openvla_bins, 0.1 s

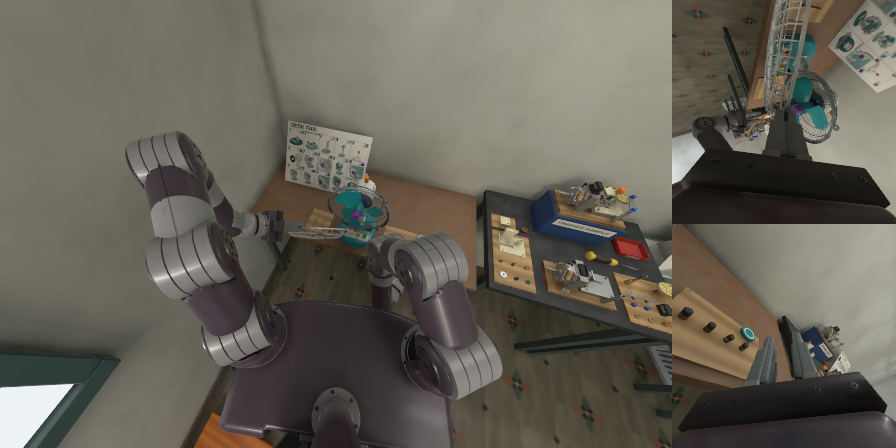R 285 121 827, 63 -65 44, 35 -27 -90, 24. L -124 11 760, 77 5 64, 4 -100 3, 4. Base. Camera 899, 0 -55 -84

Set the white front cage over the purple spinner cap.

108 127 131 130 125 122 64 139 121 126 116 143 135 1 128 128 128
